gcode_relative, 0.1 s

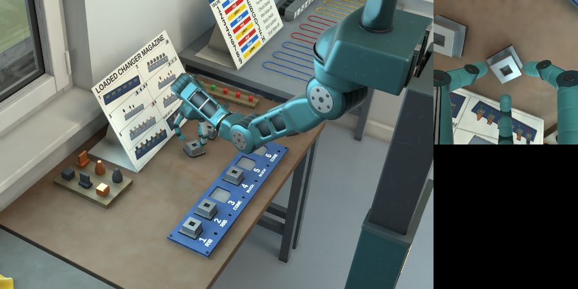R 552 -217 68, 0 -1 -100, 0 100 -1, 57, tips 0 -37 152, 32 18 153, -32 18 153. Base. Camera -181 1100 1264, 34 -69 -63, -88 -48 5

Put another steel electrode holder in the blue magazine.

G91 G1 X0.0 Y0.0 Z0.0 A0.0 B0.0 C0.0 S57.3
